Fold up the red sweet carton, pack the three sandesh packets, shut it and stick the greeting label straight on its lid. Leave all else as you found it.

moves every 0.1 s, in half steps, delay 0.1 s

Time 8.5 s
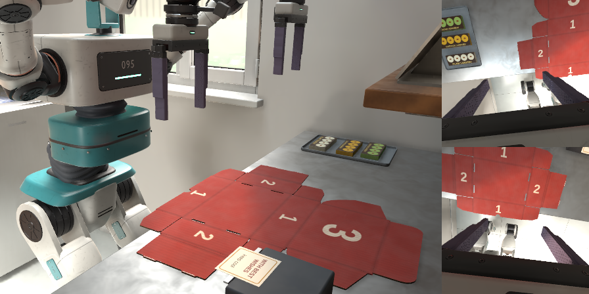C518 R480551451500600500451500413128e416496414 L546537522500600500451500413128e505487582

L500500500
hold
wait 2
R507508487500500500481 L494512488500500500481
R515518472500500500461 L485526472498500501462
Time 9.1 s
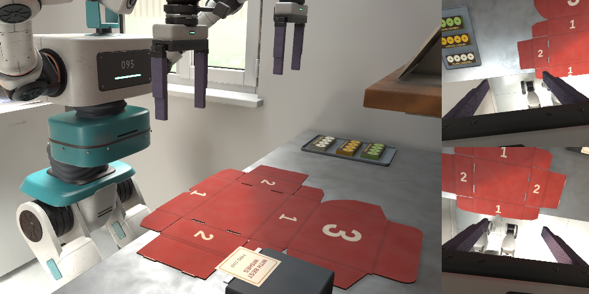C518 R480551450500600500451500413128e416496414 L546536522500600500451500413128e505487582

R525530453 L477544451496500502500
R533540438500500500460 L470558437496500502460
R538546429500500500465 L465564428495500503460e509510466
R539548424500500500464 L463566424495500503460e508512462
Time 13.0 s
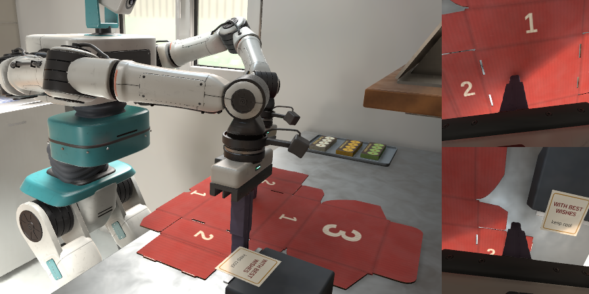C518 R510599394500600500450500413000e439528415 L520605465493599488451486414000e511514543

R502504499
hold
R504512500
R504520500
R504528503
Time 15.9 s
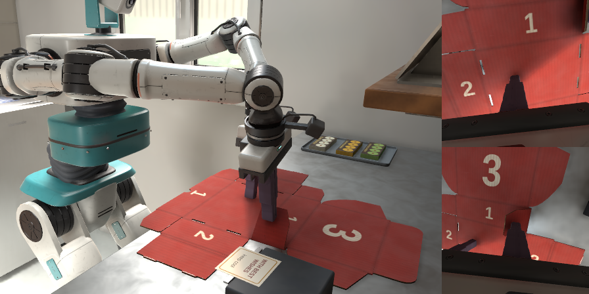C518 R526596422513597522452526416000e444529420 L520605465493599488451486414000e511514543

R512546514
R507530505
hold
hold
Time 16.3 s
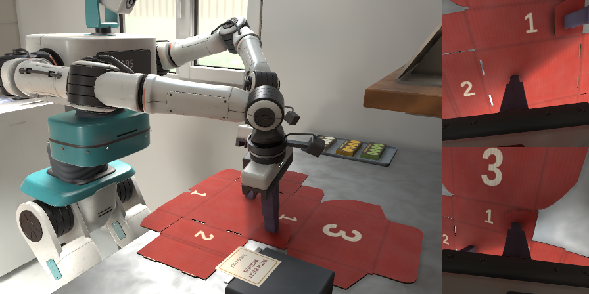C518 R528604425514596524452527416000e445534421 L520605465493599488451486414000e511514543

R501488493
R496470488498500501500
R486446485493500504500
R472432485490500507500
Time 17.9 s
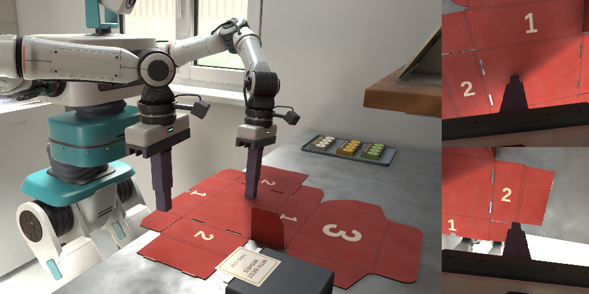C518 R470594420503600503450504413000e397520398 L520605465493599488451486414000e511514543

R459558503
R479556502497498504500
R494542501
R501526502
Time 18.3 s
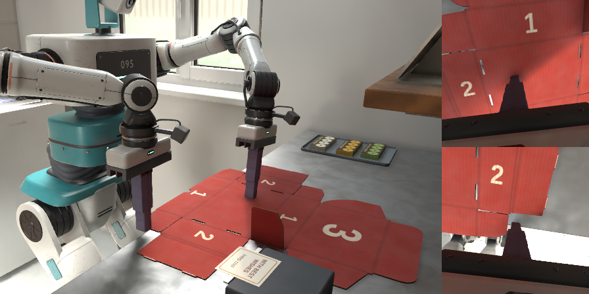C518 R464605421500600500451500413000e394523397 L520605465493599488451486414000e511514543

R507512505
R510504511
R511504512
R508504507
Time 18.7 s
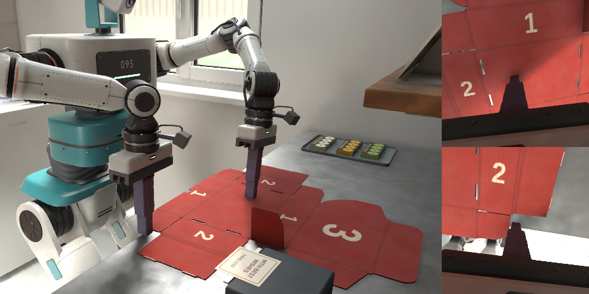C518 R465606423500600499451500413000e396523397 L520605465493599488451486414000e511514543

R506500504
R505494502
R505484504
R505474506
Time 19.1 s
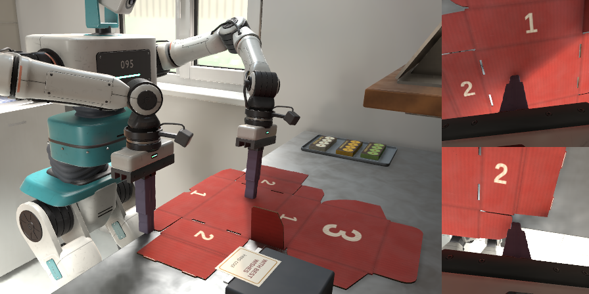C518 R465605423500600499451499413000e397523397 L520605465493599488451486414000e511514543

R510466511
R514462518
R518460527507500496500
R523462536512500494500
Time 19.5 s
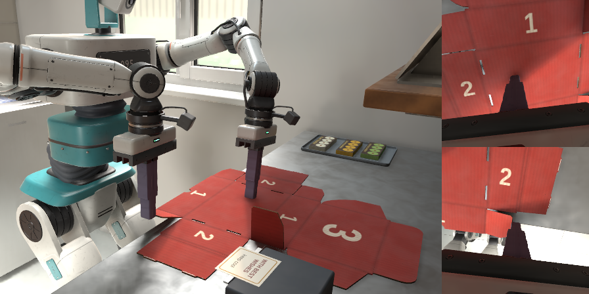C518 R466596426500600500451500413000e398520398 L520605465494599488451486414000e511514543

R529470543516500492500e504490503
R534482552520500490500e508496503
R535496554520500490500e510502502
R531502552518500491500
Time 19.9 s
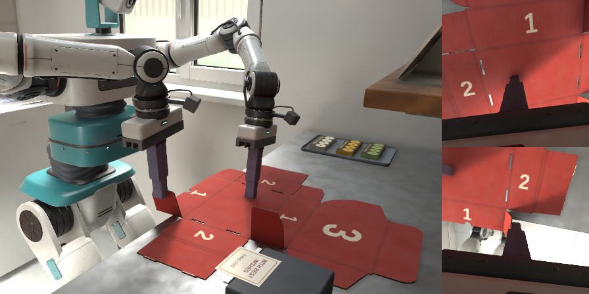C518 R473591437507599512451514414000e399519398 L520605465493599488451486414000e511514543

R533512551514500493500
R532524549514500493500
R528534542512500494500
R522542534509500495500
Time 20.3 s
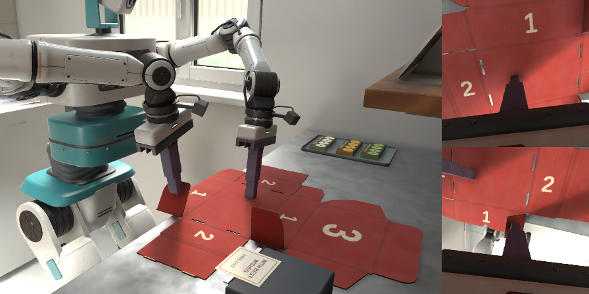C518 R478594446512597521452524416000e403520399 L520605465493599488451486414000e511514543

R516548523505500497500
R510546515
R505530506
hold
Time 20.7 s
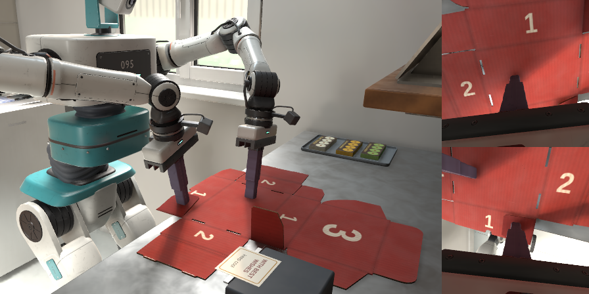C518 R481604451514596524452528416000e408525399 L520605465493599488451486414000e511514543

hold
R501486493498500501500e499486503
R498464487496500502500e495478503
R501440475493500504500e494468505
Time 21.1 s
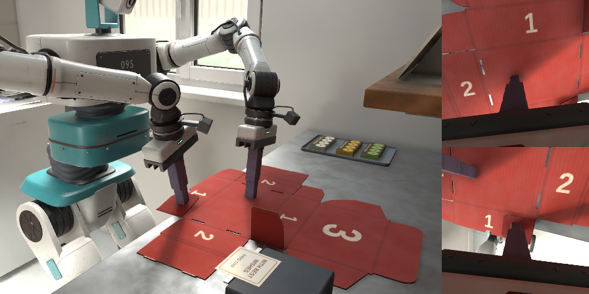C518 R480601451513596523452526416000e407524399 L520605465493599488451486414000e511514543

R506426459490500507500e500462509
R511432438487500509500
R513450421485500510500
R508476406487500509500
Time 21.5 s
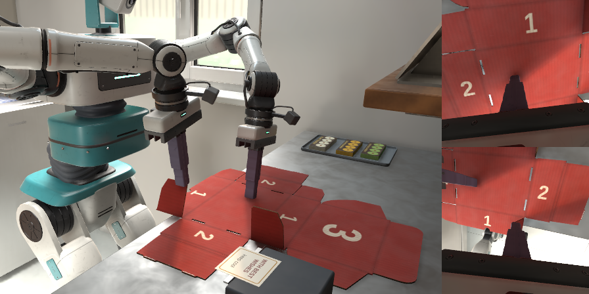C518 R482585438508599513451515414000e407516401 L520605465493599488451486414000e511514543

R499500397488500506500
R492518394489500505500e484504495
R489528395491500505500
R487534396491500505500
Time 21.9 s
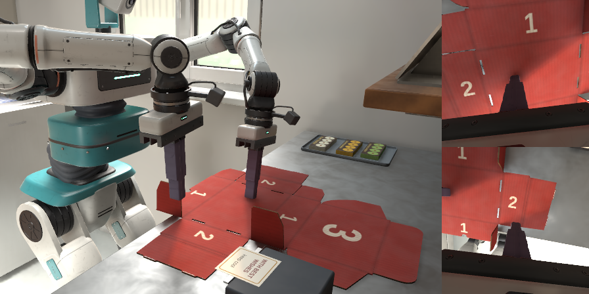C518 R481586418504600507451508413000e405516400 L520605465493599488451486414000e511514543

R486540399491500505500
R492548405493500504500
R494556418495500503500
R497560441
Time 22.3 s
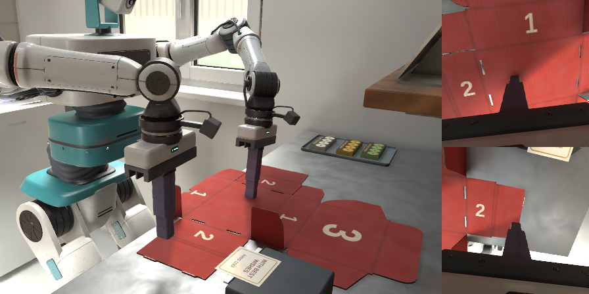C518 R477597395501600501451501413000e403523398 L520605465493599488451486414000e511514543

R501556463496500502500
R503542485
R505526497
R507514505
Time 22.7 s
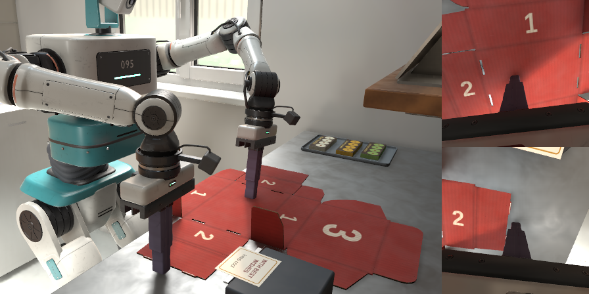C518 R477606391500600500451500413000e404526398 L520605465493599488451486414000e511514543

R510506511
R512504514
R510504511e504492503
R505500506504500498500
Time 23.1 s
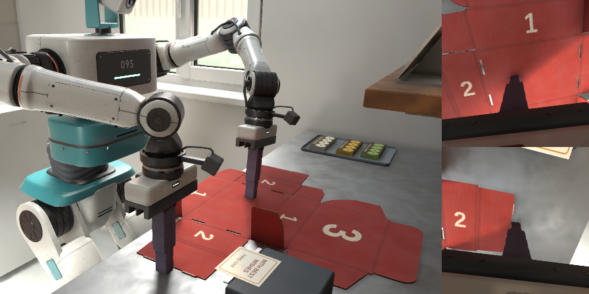C518 R478606392500600499451499413000e405526398 L520605465493599488451486414000e511514543

R504492503505500497500
R505484504514500493500
R505478506521500489500
R507476510528500485500
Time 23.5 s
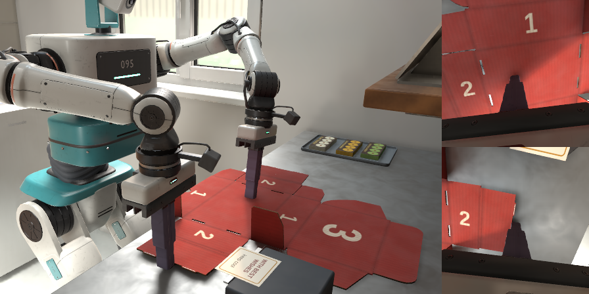C518 R479604393504600506451507413000e403526398 L520605465493599488451486414000e511514543

R510476515532500484500
R514478522532500484500
R519480528529500483500
R523480536525500487500
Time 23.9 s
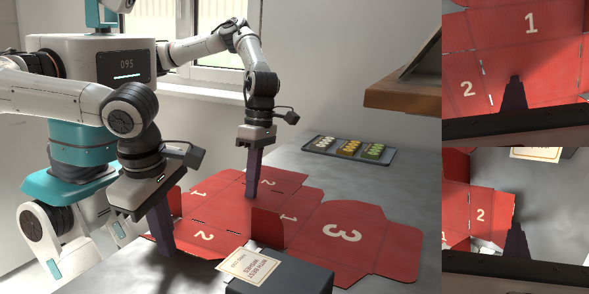C518 R480598395516595527453531418000e398528396 L520605465494599488451486414000e511514543

R527478544518498491500
R527476544
R525470539
R524466537498500501500
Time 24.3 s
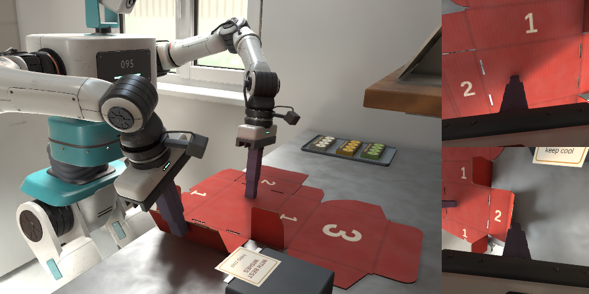C518 R485591404521591536455541421000e398528396 L520605465494599488451486414000e511514543

R526462538496500505500e522470509
R528462542492500506500
R530462545489500505500
R533466551486500507500
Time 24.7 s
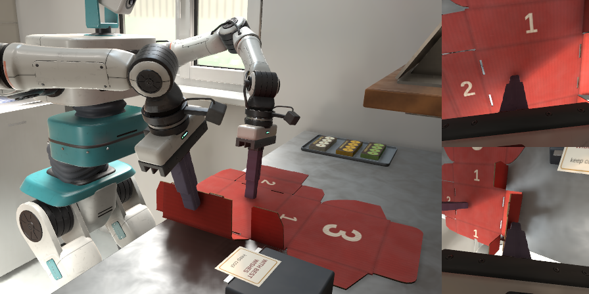C518 R489584412518593531454536419000e402524398 L520605465494599488451486414000e511514543

R536472556483500511500
R538482561481500512500
R540492565481500512500
R540506565485500510500e568470541
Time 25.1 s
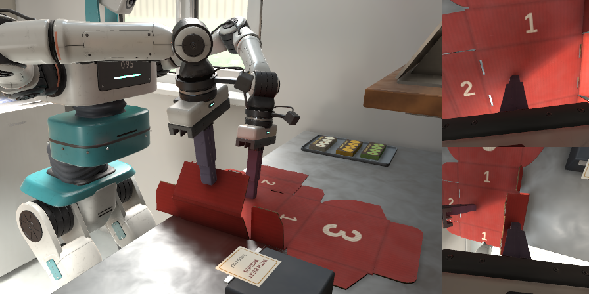C518 R497578425511598518452521415000e414516403 L520605465493599488451486414000e511514543

R539518563489500505500
R537530559502500499500
R536538558516500492500
R533548551527500486500
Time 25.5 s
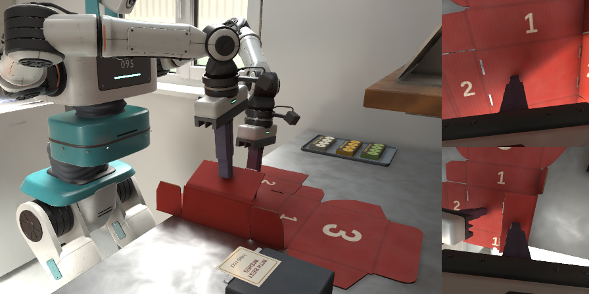C518 R506583441510598516451519415000e427515410 L520605465493599488451486414000e511514543

R528550542528500485500
R516532523520500490500
R506514504
hold
